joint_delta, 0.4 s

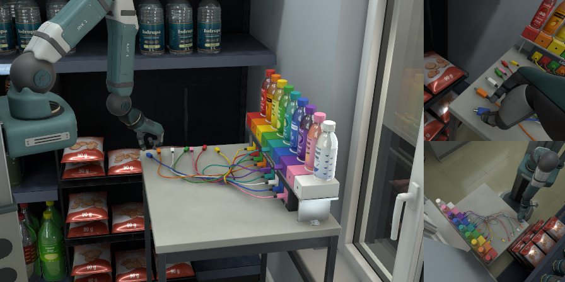R joints -14 44 143 -46 31, 431 126 42, 3 33 -94, 98 -18 -3, 11, tips 15 29 124, 15 65 125, 6 43 74. Torso joints 733. Base. Camera -174 -1384 752, 45 80 -39, 87 -48 1

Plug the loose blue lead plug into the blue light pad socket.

R504563475456517501t500500500i501500500m500500500 B500500500
